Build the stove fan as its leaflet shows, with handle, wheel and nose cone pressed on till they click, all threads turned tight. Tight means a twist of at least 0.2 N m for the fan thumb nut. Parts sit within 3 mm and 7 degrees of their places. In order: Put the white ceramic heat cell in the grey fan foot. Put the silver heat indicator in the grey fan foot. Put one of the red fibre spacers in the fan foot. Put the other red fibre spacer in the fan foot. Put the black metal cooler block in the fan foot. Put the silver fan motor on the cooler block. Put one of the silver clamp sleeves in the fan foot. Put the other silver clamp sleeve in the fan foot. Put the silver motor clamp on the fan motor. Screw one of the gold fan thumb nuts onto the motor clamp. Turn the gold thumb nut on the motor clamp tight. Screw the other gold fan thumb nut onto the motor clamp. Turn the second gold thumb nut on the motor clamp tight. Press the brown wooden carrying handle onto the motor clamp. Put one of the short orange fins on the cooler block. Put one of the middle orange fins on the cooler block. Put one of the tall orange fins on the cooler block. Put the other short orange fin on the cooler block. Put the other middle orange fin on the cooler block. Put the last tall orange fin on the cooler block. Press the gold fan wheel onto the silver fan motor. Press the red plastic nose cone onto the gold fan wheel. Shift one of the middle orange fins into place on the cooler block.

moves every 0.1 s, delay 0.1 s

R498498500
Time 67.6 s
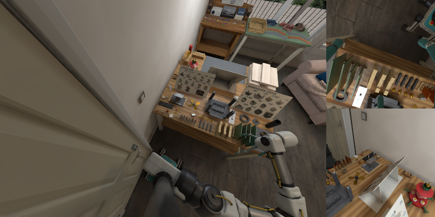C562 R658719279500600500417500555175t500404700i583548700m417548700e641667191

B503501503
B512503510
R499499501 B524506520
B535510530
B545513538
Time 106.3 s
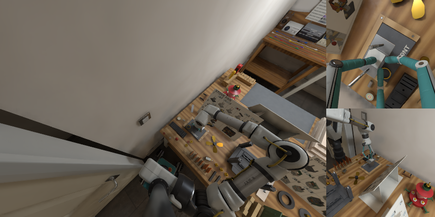C562 R576728325519597517428526435027t500480700i517510700m483510700e616615257

R454500500496497503500
R446506507494495504500i504502500
R444510514493494505500
R447514522493494506500
R452517529493494507500e476526538
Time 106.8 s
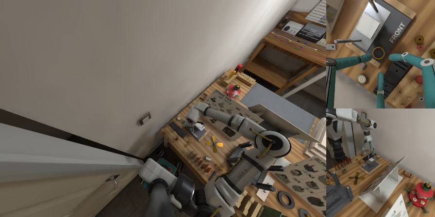C562 R556730328513599510432516429044t500471699i524514700m475514700e608619271

R460520538493494507500
R468522545494494507500
R478524549495494507500
R486524549496495506500
R493522541497496504500
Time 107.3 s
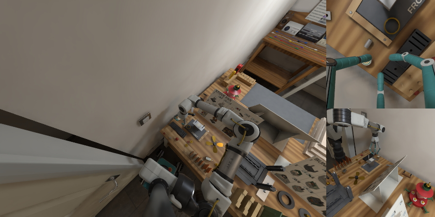C562 R543740346503600501437503422044t500471699i524514700m475514700e598634285

R497518530
R499512517500499501500
hold
hold
hold
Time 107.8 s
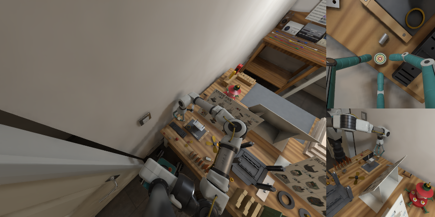C562 R543745353500600500438500421044t500471699i524514700m475514700e595640289

hold
R500507500
R500514500500500501500
R500519500
R499517500
R499515499
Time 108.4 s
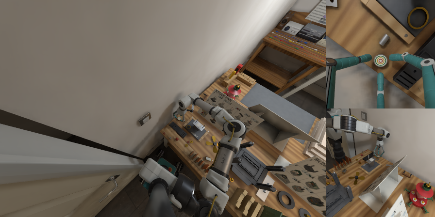C562 R543750353499600500438499421044t500471699i524514700m475514700e595644289

R498512499
R499508499
hold
hold
Rt500502500i497499500m503498500
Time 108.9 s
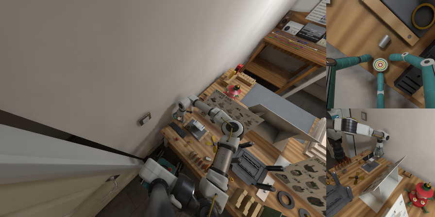C562 R543754353499600500438499421044t500471699i524514700m475514700e595646289

Rt500504500i495498500m505497500
Rt500504500i495497500
Rt500504500i495497500m505497500
Rt500504500i495497500m505497500
Rt500504500i495497500m505497500
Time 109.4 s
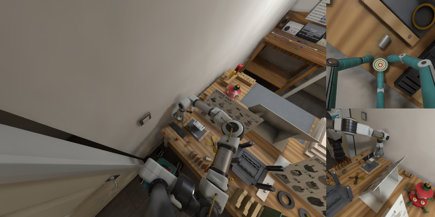C562 R543754353499600500438499421031t500477700i518510700m481511700e595646289

Rt500501500i498499499m502499499
Rt500505499i492495497m509495497
Rt500511496i485492494m515492494
Rt500514495i481490493m519489493
Rm518490493
Rm518489493
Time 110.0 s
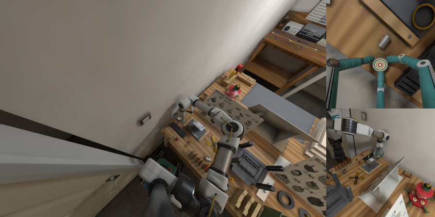C562 R543754353499600500438499421028t500479698i517510699m482510699e595646289

Rt500512497
Ri482489493
hold
hold
R498492500
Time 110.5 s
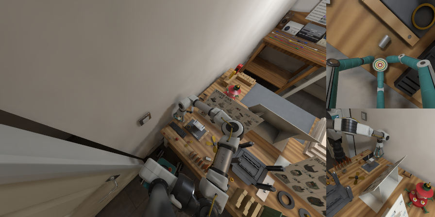C562 R543754353499600500438499421028t500479699i517510699m482510699e595646289

R499485499
R503480495
R509480488
R519480478
R528481468
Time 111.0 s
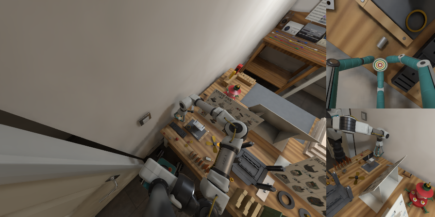C562 R547747349499600500438500421028t500478699i517510699m482510699e599641286

R536483460
R539486457
R535491460e534485464
R529497466e525489471
R519504477499500499500
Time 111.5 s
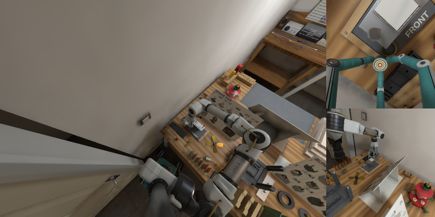C562 R560742334499600501438500421028t500478699i517510699m482510699e613634272

R510509487
R504508494
hold
hold
hold
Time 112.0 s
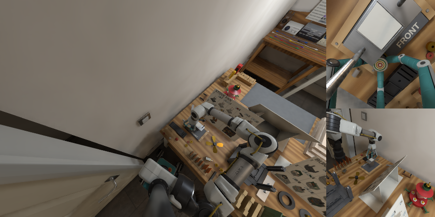C562 R563745330500600500438500421028t500478699i517510699m482510699e615634269

hold
R499502501
R499504501499500500500
R499507501
R499508500
R499508499i483491494
R499508499
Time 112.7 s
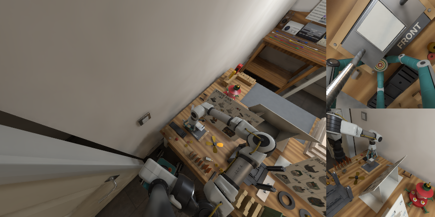C562 R563747331500600499438499421028t500478699i517510699m482510699e615636270

hold
hold
hold
hold
Rt500506498i491495497m509494497
Rt500501500i500500501m500500501
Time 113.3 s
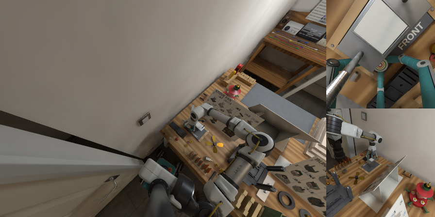C562 R563749331500600499438499421028t500478699i517510699m482510699e615636271

Rt500499500i501500500m499501500
Rt500499500i501501500m499501500
R498500500t500498500i501501499m499501499
Rt500497500i502501500m498501500
Rt500497500i503502500m497501500
Ri504502500m496502500
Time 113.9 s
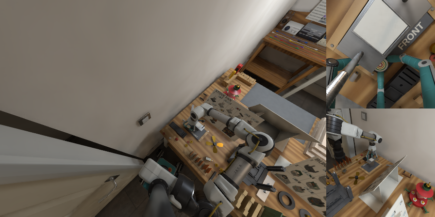C562 R563749331500600499438499421036t500474699i520512700m479512700e615636271

hold
hold
R499497500
R499494500t500499501
R499490500
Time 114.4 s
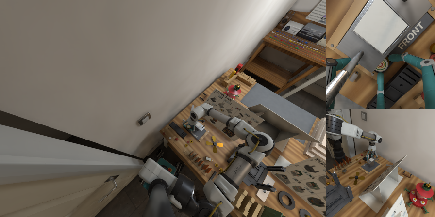C562 R563749331500600499438499421041t500473699i523513699m476514699e615636271

R499486499
R499483500
R499482500
R499485500
R499490500
